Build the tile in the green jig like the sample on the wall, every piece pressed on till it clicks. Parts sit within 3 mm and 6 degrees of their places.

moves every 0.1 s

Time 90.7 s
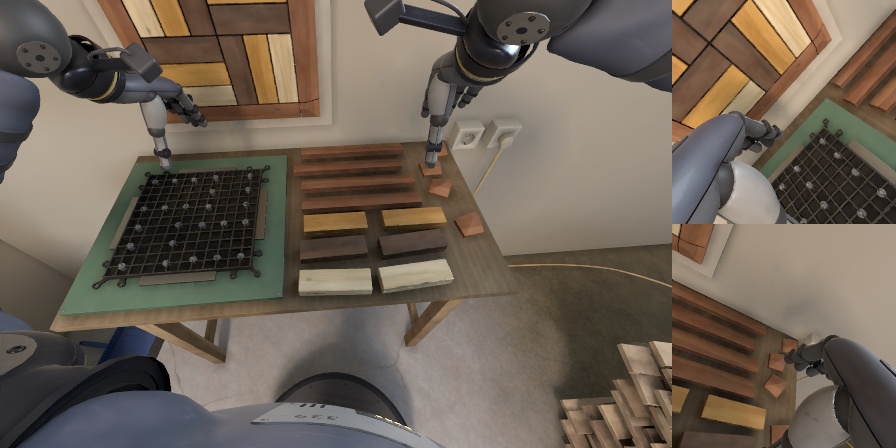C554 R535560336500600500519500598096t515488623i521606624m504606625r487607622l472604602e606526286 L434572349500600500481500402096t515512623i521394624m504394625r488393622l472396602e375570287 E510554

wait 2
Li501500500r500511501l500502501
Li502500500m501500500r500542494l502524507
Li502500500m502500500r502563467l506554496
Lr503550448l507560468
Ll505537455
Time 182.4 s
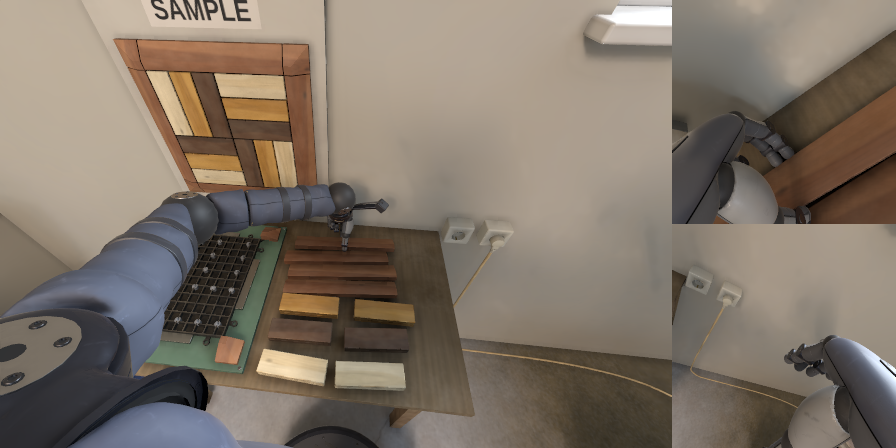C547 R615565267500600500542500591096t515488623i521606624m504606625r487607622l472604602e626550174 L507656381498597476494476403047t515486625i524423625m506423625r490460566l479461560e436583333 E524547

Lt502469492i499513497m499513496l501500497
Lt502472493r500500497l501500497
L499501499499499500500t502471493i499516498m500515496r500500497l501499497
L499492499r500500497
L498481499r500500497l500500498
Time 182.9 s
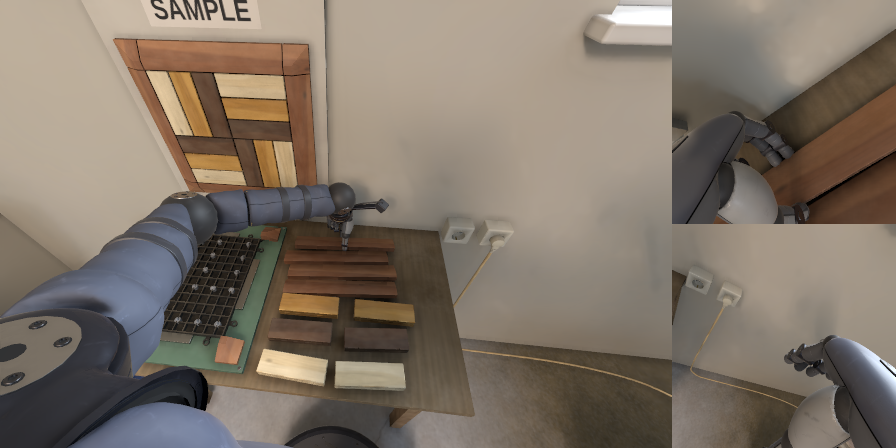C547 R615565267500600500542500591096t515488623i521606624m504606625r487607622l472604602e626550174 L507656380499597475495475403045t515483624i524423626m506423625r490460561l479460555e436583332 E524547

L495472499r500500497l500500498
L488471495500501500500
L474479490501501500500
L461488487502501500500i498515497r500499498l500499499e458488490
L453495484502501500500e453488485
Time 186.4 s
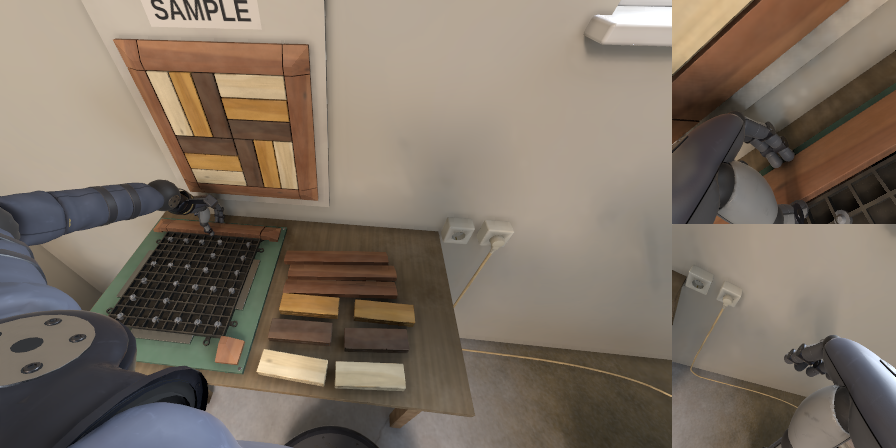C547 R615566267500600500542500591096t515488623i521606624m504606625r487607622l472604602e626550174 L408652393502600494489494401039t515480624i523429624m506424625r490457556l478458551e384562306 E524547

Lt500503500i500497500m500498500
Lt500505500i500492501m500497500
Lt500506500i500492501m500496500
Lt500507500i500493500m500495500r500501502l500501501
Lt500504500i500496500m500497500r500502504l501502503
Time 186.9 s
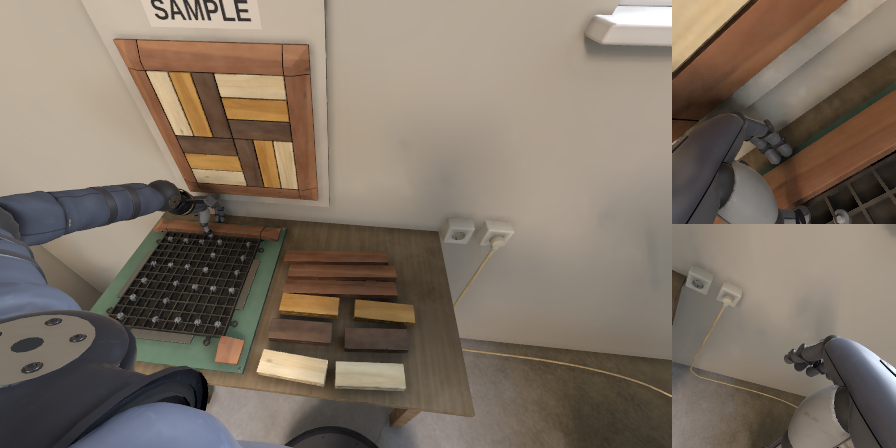C547 R615566267500600500542500591096t515488623i521606624m504606625r487607622l472604602e626550174 L408653393502600494489494401054t515488624i523419625m506419625r490458557l478459552e384562306 E524547

Ll501502505
Lr500501506
Li501500500
Lr500500504l500500502
hold
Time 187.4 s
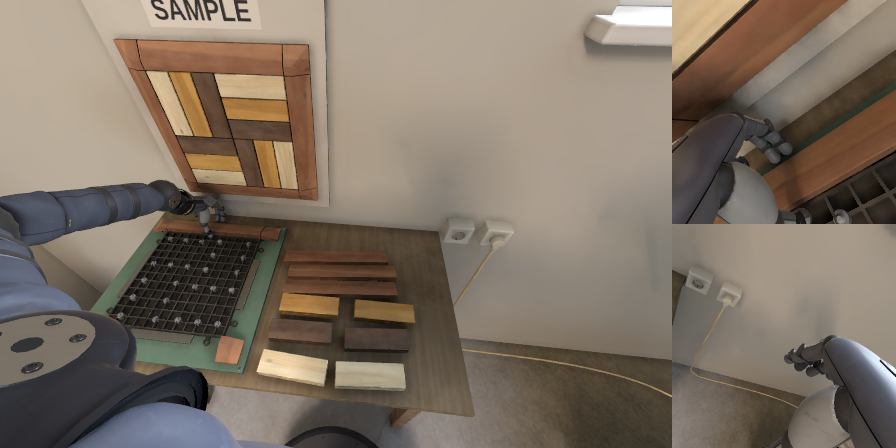C547 R615566267500600500542500591096t515488623i521606624m504606625r487607622l472604602e626550174 L408652393502600494489494401056t515489624i524418625m506418625r490459564l479461557e384562306 E524547

Lt500499500r500500502l500500502
L500499499l500500502
L500493495
L499486489r500500501
L497486480500500501500
L497491475500501502500
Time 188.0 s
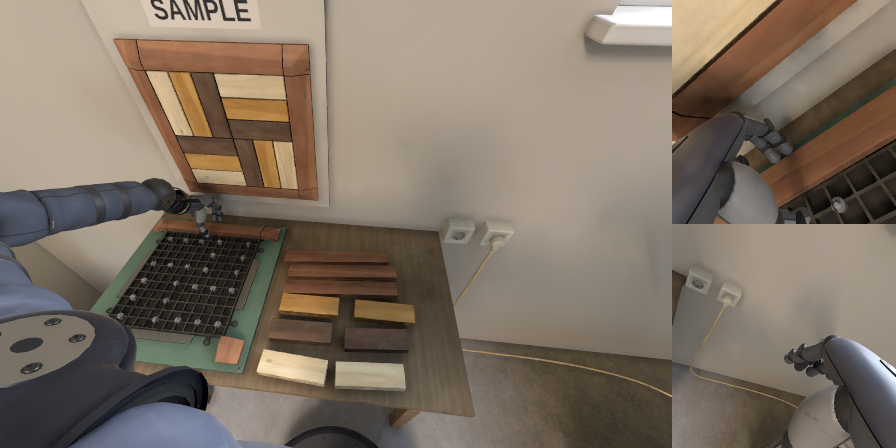C547 R615566267500600500542500591096t515488623i521606624m504606625r487607622l472604602e626550174 L407648388501600494488494401055t515488624i524418625m506418625r490459566l478461559e380559302 E524547

L498499480
L499506488500500501500
L500512495
L500514499
L500518498
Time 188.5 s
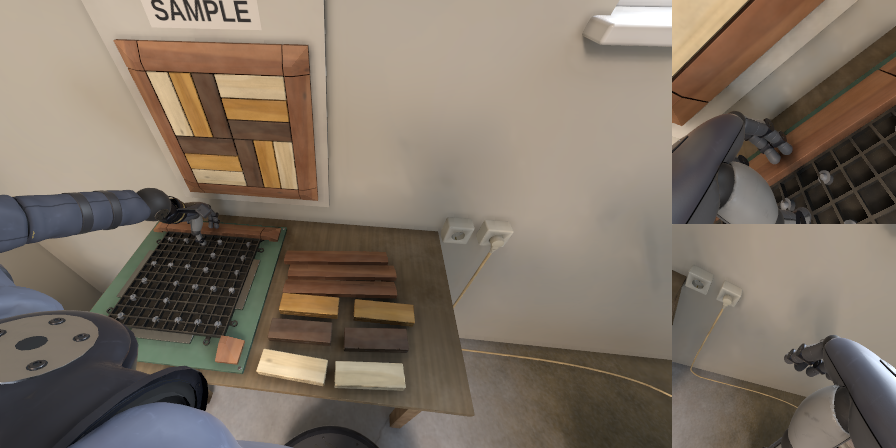C547 R615566267500600500542500591096t515488623i521606624m504606625r487607622l472604602e626550174 L406649383500600496488496401054t515488624i524418625m506420624r490459566l478461559e378557299 E524547

L499521498
L499521498i500499500m500497502
L499521497m500495503
Li499499501
Lm501492504
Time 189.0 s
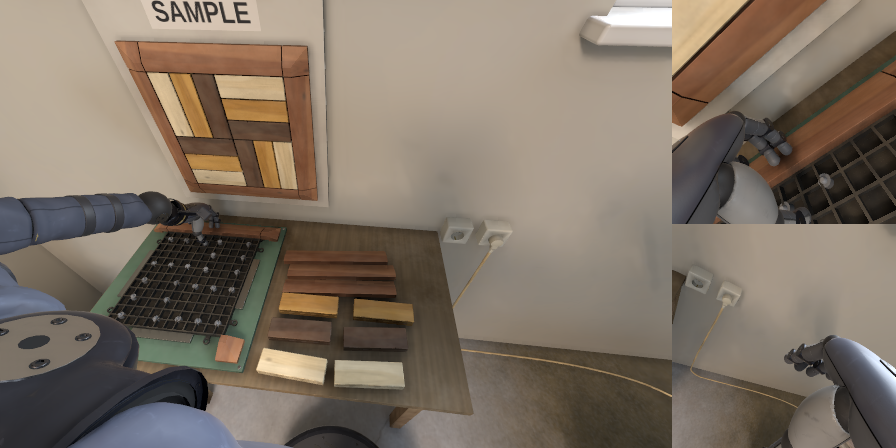C547 R615566267500600500542500591096t515488623i521606624m504606625r487607622l472604602e625550175 L406650385500600499488499401052t515488624i524418625m506423622r490459566l478461559e378557301 E524547

L499517495m501491505
L499509496m501490505
L500499496m501490505
L506490497495500500500i500502500m501490505
L515485498496500500500
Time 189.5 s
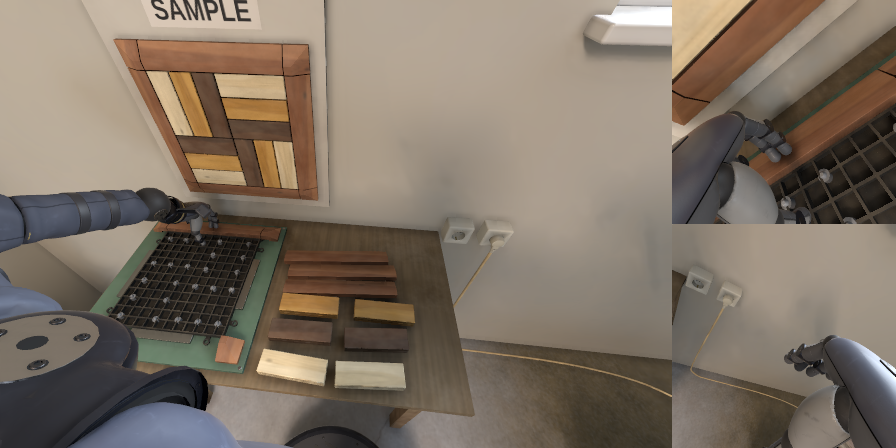C547 R615566267500600500542500591096t515488623i521606624m504606625r487607622l472604602e626550174 L408648382499600495488495401057t515488624i523418626m507414627r490459566l478461559e378556298 E524547

L531487497497500500500m500501500
L545494494497500500500m499506498
L551499494496500500500m499506497
L552500495496500500500
L551501495497500501500m500501499
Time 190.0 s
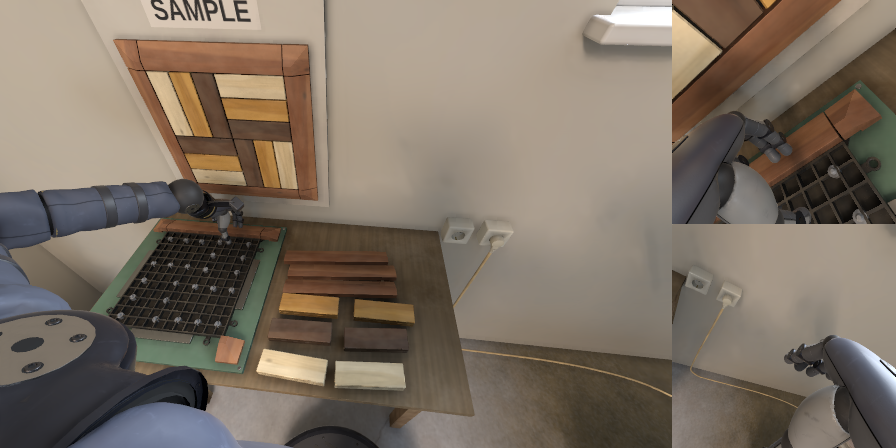C547 R615566267500600500542500591096t515488623i521606624m504606625r487607622l472604602e626550174 L430645379499599489488489401055t515488624i523418626m506418625r490459566l478461559e381559303 E524547

L551500494497500501500
L552500493497500500500e519513522
L552500493497500500500
L552500494497500500500
L552500494497500500500
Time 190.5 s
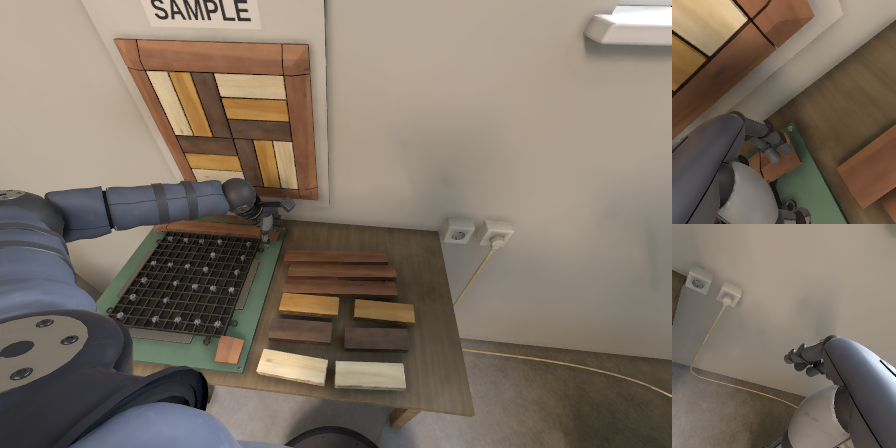C547 R615565267500600500542500591096t515488623i521606624m504606625r487607622l472604602e626550174 L457644375498599484489484402055t515488624i523418626m506418625r490459566l478461559e392567315 E524547

L551500494497501500500
L551500494497501500500
L551500494497500501500e536511523
L551501494497500501500
L549501494497500500500
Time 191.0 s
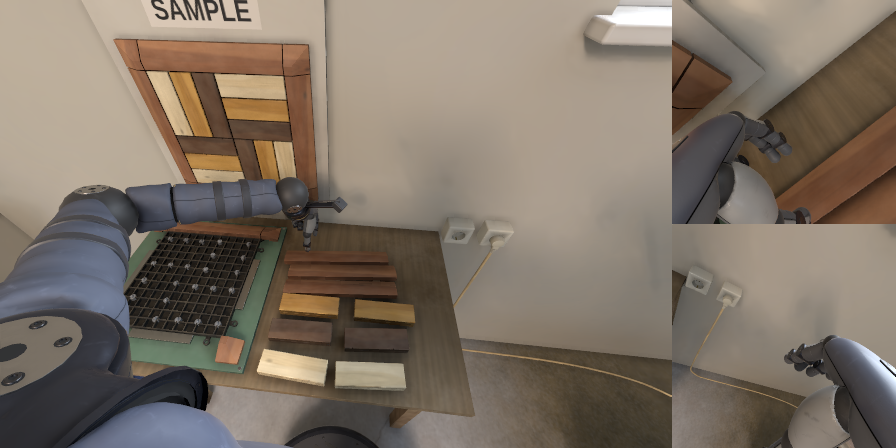C547 R615566267500600500542500591096t515488623i521606624m504606625r487607622l472604602e626550174 L485645372497598478488478403055t515488624i523418626m506418625r490459566l478461559e410575326 E524547

L545503494497500500500
L533506496
L519509498499500500500
L508507499
hold
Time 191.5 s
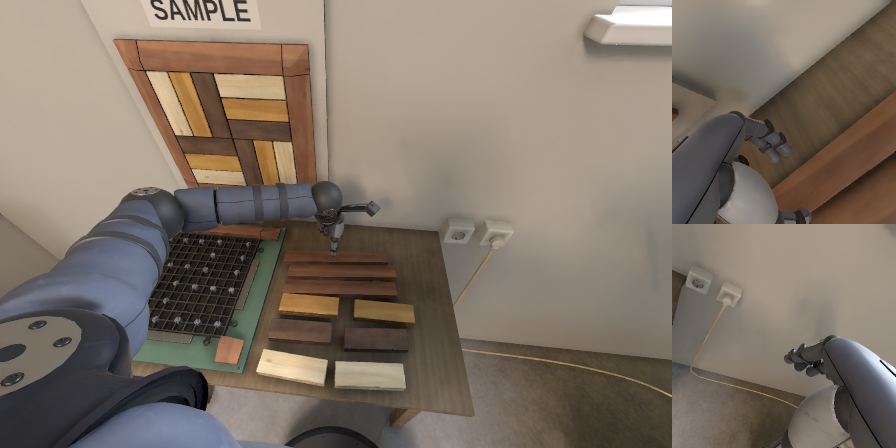C547 R615566267500600500542500591096t515488623i521606624m504606625r487607622l472604602e626550174 L500648369497597475488475404055t515488624i523418626m506418625r490459566l478461559e423579331 E524547

hold
hold
L500503496500496500500
L500508493500492500500
L500515494500493500500
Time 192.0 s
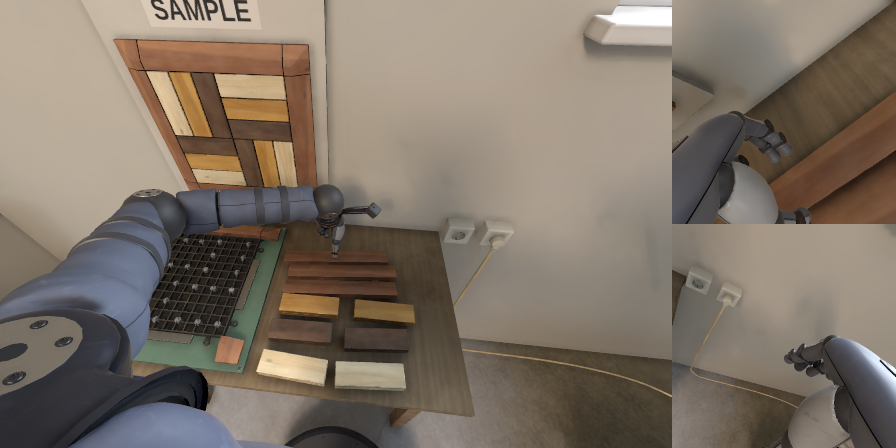C547 R615566267500600500542500591096t515488623i521606624m504606625r487607622l472604602e626550174 L500649368498597475494475403055t515488624i523418626m506418625r490459566l478461559e424581330 E524547

L500520496500496500500e504506499
L500519499
L500514500
L500507499
Li501499500
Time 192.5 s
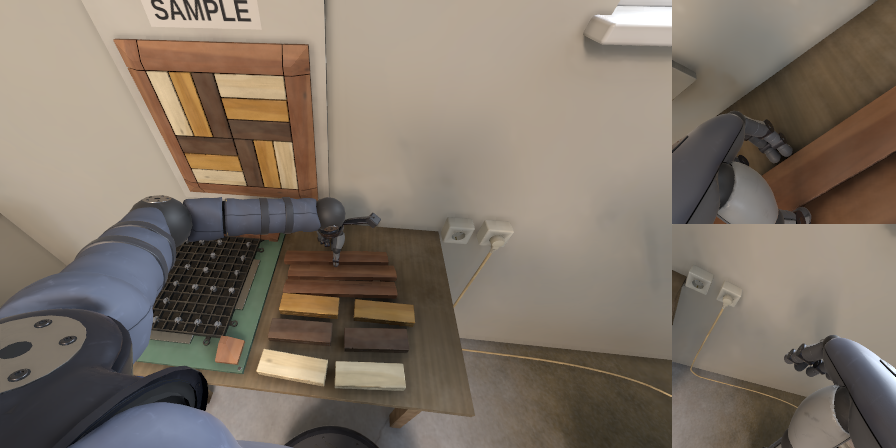C547 R615566267500600500542500591096t515488623i521606624m504606625r487607622l472604602e626550174 L501656367500597475498475403054t515488624i523419626m506418625r490459566l478461559e425583330 E524547

hold
Lt500496500i501504500m500504500
L500504499t500488500i500512500m500512500
L500504499t500488500i500512500m500512500
Lt500499500i500500499m500500499
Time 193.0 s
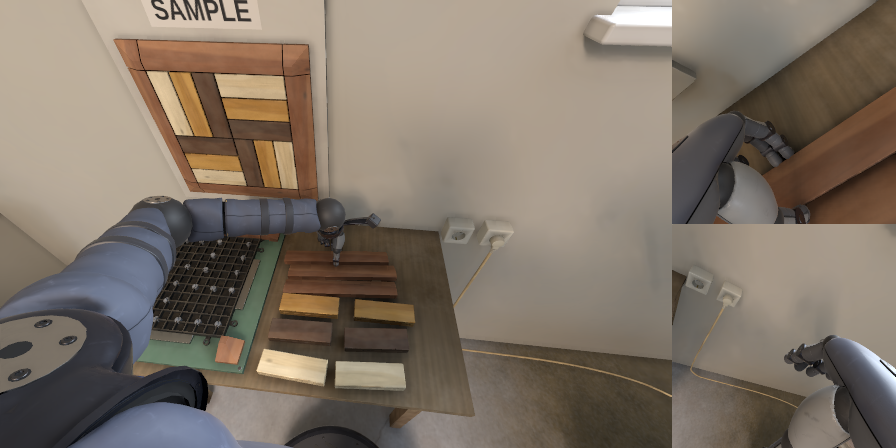C547 R615566267500600500542500591096t515488623i521606624m504606625r487607622l472604602e626550174 L501656368500597476498476403047t515486625i524424626m506424626r490459566l478461559e425583330 E524547

Lt501487498i499503499m500503498r500500499l501500499
Lt502476495i499508498m500508497r500500497l501500497
Lt502470493i499513498m500513497
Li499514498r500500497
L499501499t502471493i499516497m499515496r500500497l500500498
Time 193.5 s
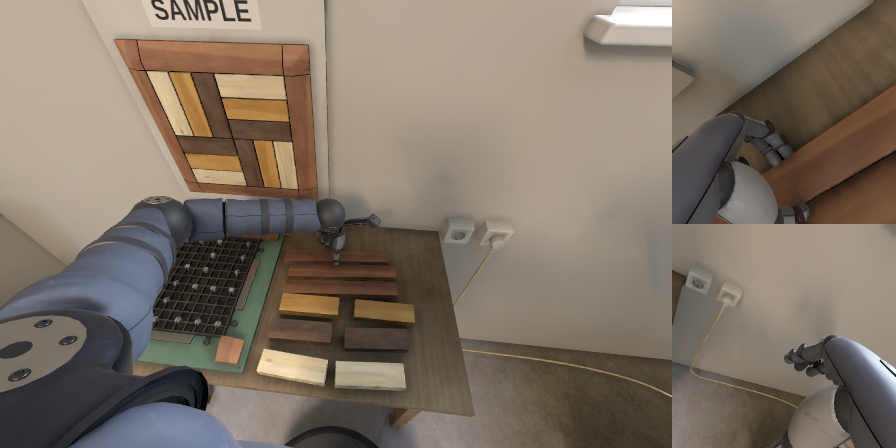C547 R615566267500600500542500591096t515488623i521606624m504606625r487607622l472604602e626550174 L501657367500597476497476403045t515483624i524423625m506423625r490460563l479461556e425583330 E524547

L499491499l500500498
L497480499r500500497l500499498
L491471500500498500500
L481471498500494500500r500499497l500499498
L465480497500489500500
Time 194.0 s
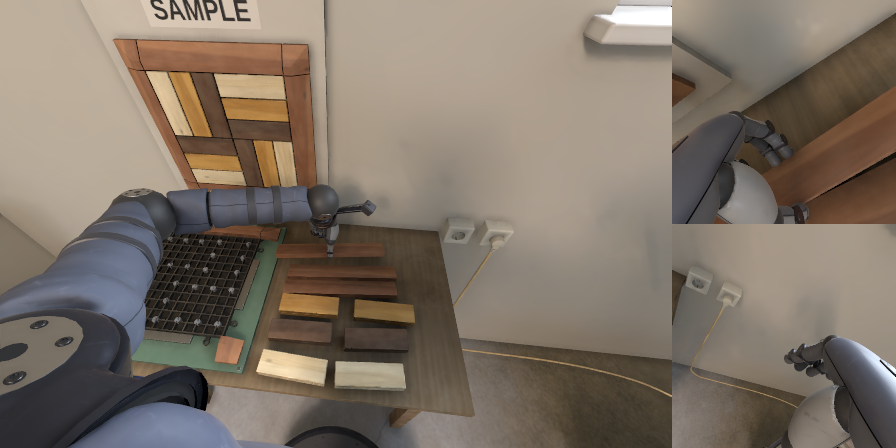C547 R615566267500600500542500591096t515488623i521606624m504606625r487607622l472604602e626550174 L495645367501597476503475403045t515483624i524424625m506423625r490459558l479459553e420579330 E524547

L451492495500486500500
L444498494500484500500r499499498l500499498e460487482
L443499495500483500500e461485480
L444500495499483500500e463485478
L444500494499483500500e466485477
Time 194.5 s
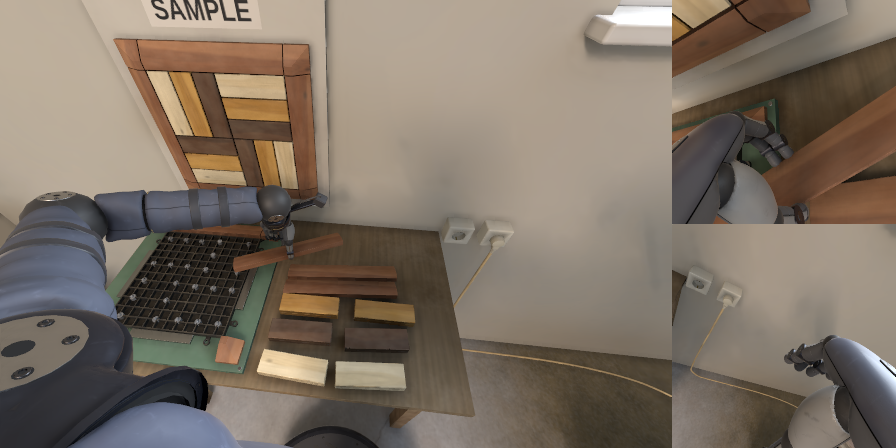C547 R615565267500600500542500591096t515488623i521606624m504606625r487607622l472604602e626550174 L465645364509597477532475409045t515483624i524424625m506423625r490458556l478458551e400572320 E524547

L444500494500483500500e467483475
L444500494500483500500
L444500494500483500500
L444499494499484500500
L444499495499484501500
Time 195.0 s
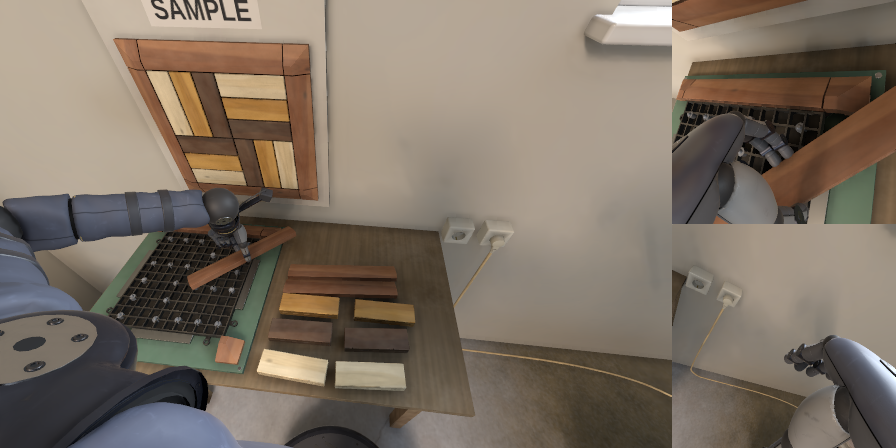C547 R615565267500600500542500591096t515488623i521606624m504606625r487607622l472604602e626550174 L435645361516597480559475423045t515483624i524424625m506423625r490458556l478458551e384563306 E524547

L444499495500483501500
L444500494500483500500
L443500494500483500500
L444499494500483500500
L444499494500483500500
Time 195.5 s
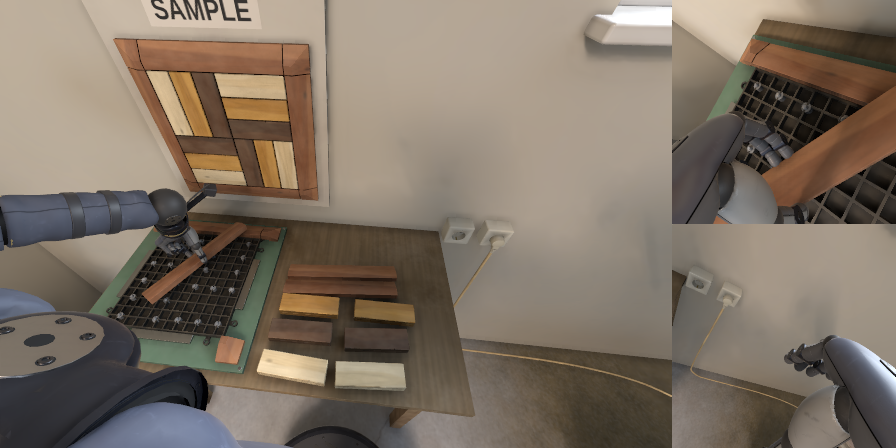C547 R615565267500600500542500591096t515488623i521606624m504606625r487607622l472604602e626550174 L405645359521597486580475446045t515483624i524424625m506423625r490458556l478458551e376552295 E524547

L444499494500483501500
L444500494500483501500
L444500494500483500500
L444499494500484500500
L445499494500484501500
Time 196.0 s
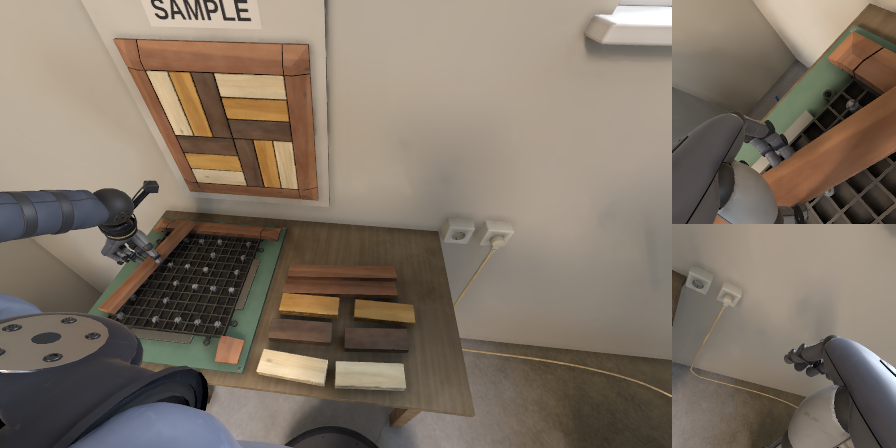C547 R615565267500600500542500591096t515488623i521606624m504606625r487607622l472604602e626550174 L375645356524597493593475473045t515483624i524424625m506423625r490458556l478458551e373546288 E524547

L449500495500485501500
L460501496500488500500
L473502497500492500500
L487502498500496501500
hold
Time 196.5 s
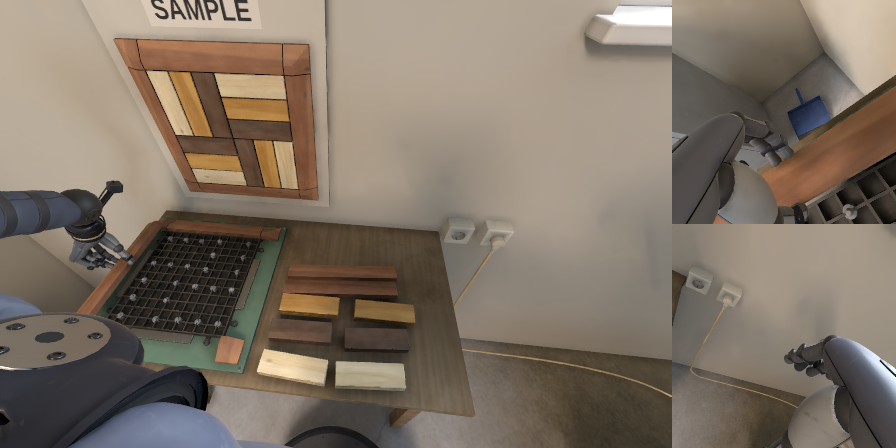C547 R615565267500600500542500591096t515488623i521606624m504606625r487607622l472604602e626550174 L359646355525597497596475488045t515483624i524424625m506423625r490458556l478458551e373545288 E524547

Lt504470492r500499499
hold
hold
hold
hold
L501499500t502471492
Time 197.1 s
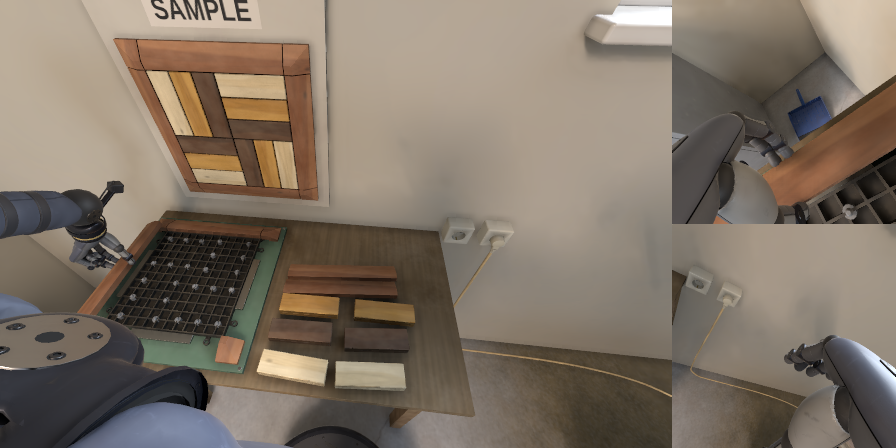C547 R615565267500600500542500591096t515488623i521606624m504606625r487607622l472604602e626550174 L359646355524597497596475488045t516483624i524423625m506423625r490457556l478458551e373545288 E524547

hold
hold
L500499500500499499500
hold
L500503500500500500500
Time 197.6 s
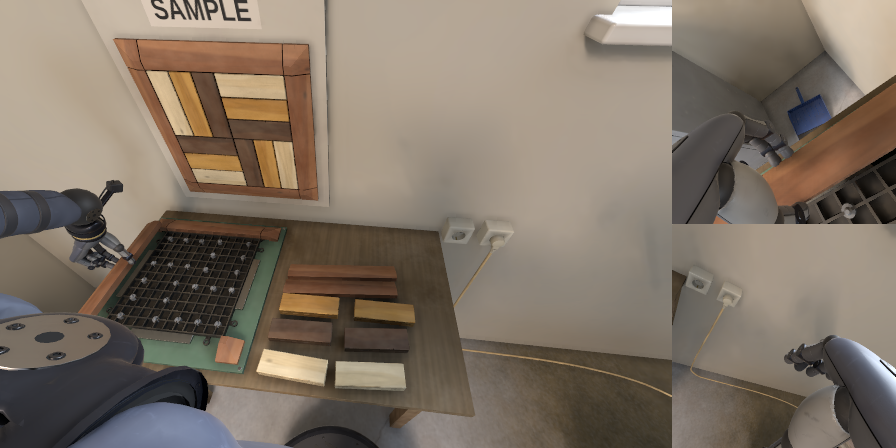C547 R615565267500600500542500591096t515488623i521606624m504606625r487607622l472604602e626550174 L360646355525597497596475489045t516483624i524423625m506423625r490457556l478458551e373545288 E524547

L499511500500501500500
L499515500
L500513500t501471493
L500510500
L500508499
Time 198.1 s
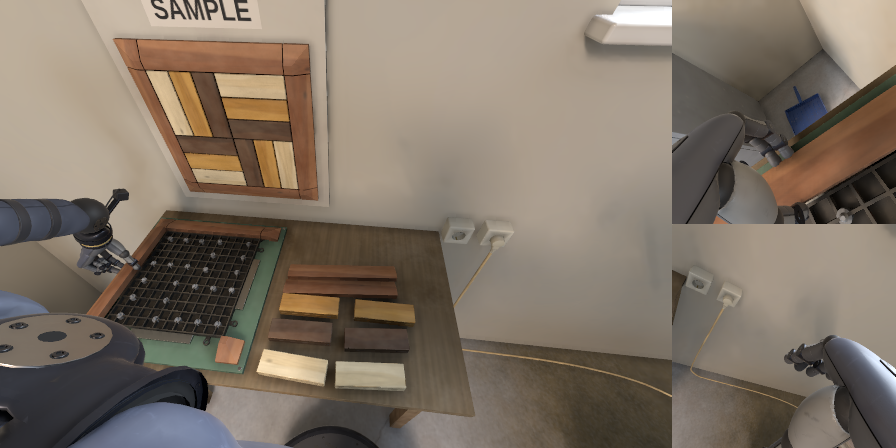C547 R615565267500600500542500591096t515488623i521606624m504606625r487607622l472604602e626550174 L359652355525597497596474488045t515483624i524423625m506423625r490457556l478458551e374548290 E524547

L500505499t501485497i499508499m500507498
Lt501500500i500499500m500501500
L500501500t501501500i500498500m500499500
Lt501502500i500497500m500497500
Lt500502500i500496500m500496500
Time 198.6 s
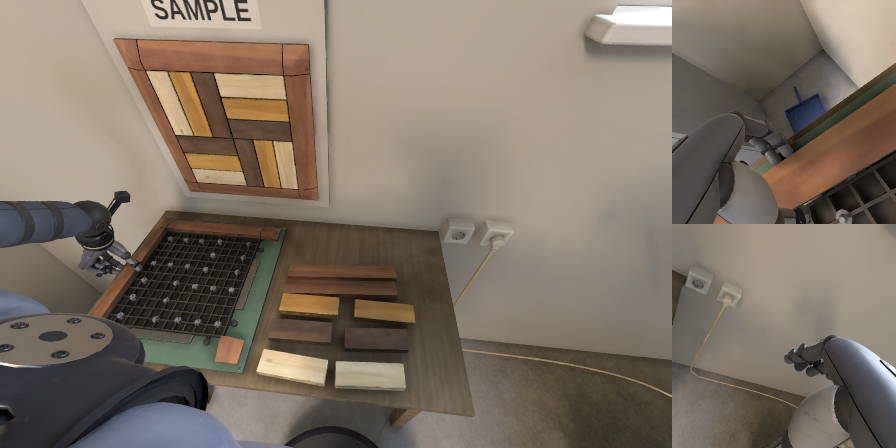C547 R615565267500600500542500591096t515488623i521606624m504606625r487607622l472604602e626550174 L359653355525597497596475488051t516487624i524421625m506421625r490457556l478458551e374549291 E524547

Lt500504500i500496500m500495500r500501502l500501501
Lt500503500i500495500m500498500r500502506l501503503
Lt500501500r500501504l501502505
L499495500i500497500r500501503
L496485500r500501505l500500502
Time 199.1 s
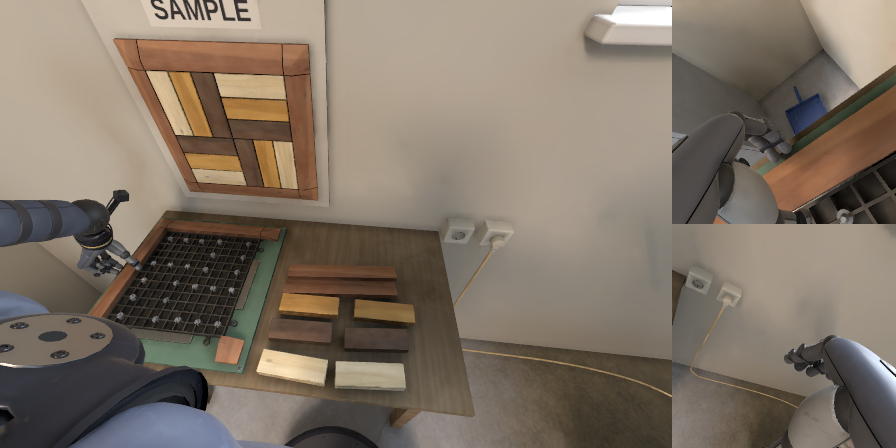C547 R615565267500600500542500591096t515488623i521606624m504606625r487607622l472604602e626550174 L359652355525597497596475488057t516489624i524416625m506418625r490459561l479461555e374549290 E524547

L491485501t499499500i500501500l500500503
L484495502i500502500r500500504
L485507502
L492515501i500502500l500500502
L498516501
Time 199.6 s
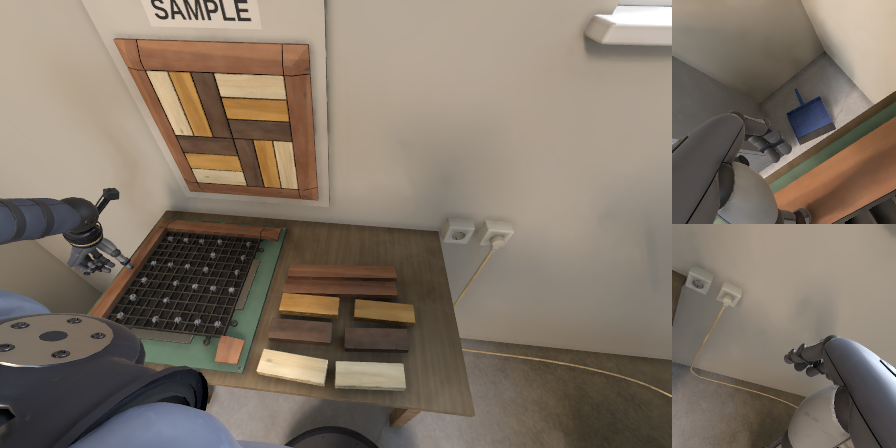C547 R615565267500600500542500591096t515488623i521606624m504606625r487607622l472604602e626550174 L353652356525597497596474488057t514490624i524418625m506418625r490460566l478461559e374549291 E524547

L500515500
L502517499t502497500
L503517499499501501500l501500500
Lt501494501
Lt501493501
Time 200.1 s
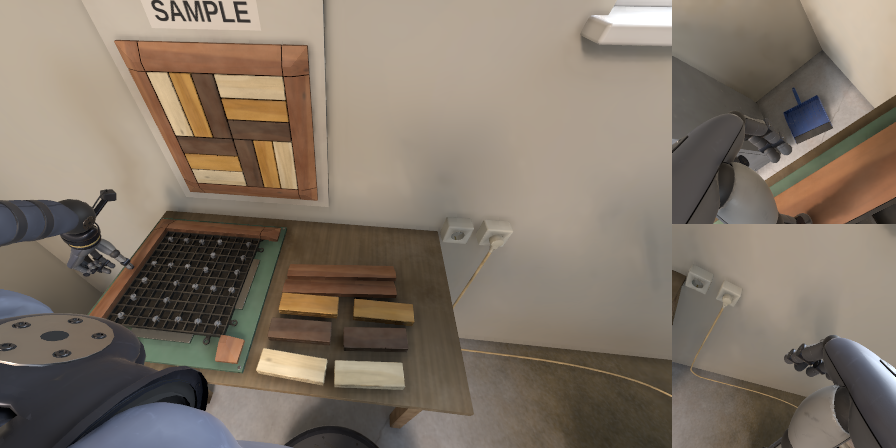C547 R615566267500600500542500591096t515488623i521606624m504606625r487607622l472604602e625550175 L351653357528596498595472488060t514493624i524418625m506418625r490460566l479461559e374550293 E524547

Lt502492501
L505509499t502490501
L505497499t502490501
L506486501t501491501
L507475501500502503500e494489485
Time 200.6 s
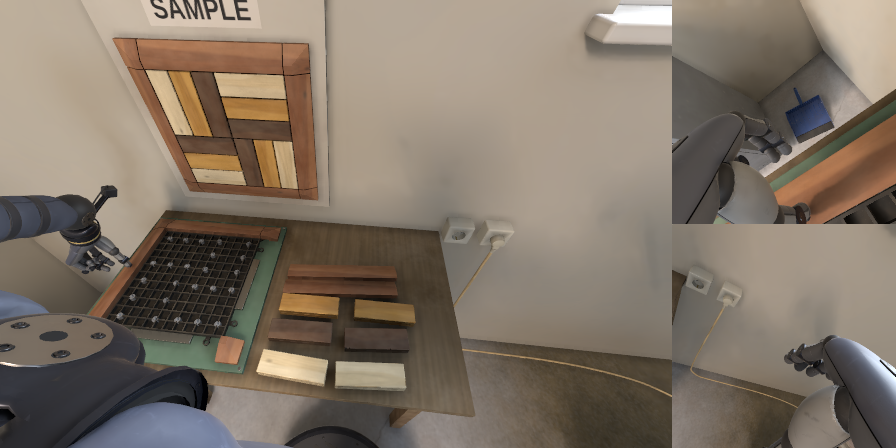C547 R615565267500600500542500591096t515488623i521606624m504606625r487607622l472604602e627550173 L354649356526596497596474488050t516483625i524418625m506418625r490460566l479461559e374548290 E524547

L520475500500506502500t499502500e495489485
L539485500500512501500t499505499
L551495500500515500500
L556500502500517500500
L556501503500517500500
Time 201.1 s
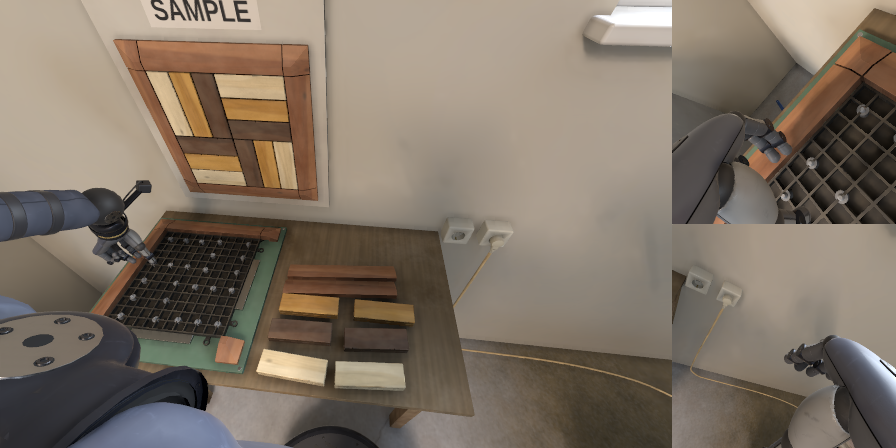C547 R615566267500600500542500591096t515488623i521606624m504606625r487607622l472604602e626550174 L377643356523597491590475465054t515488624i524418625m506418625r490460566l479461559e372545286 E524547

L557501502500517500500t500501500
L558500501500517499500
L558500501500517499500
L557500501500517500500
L557500502500517500500
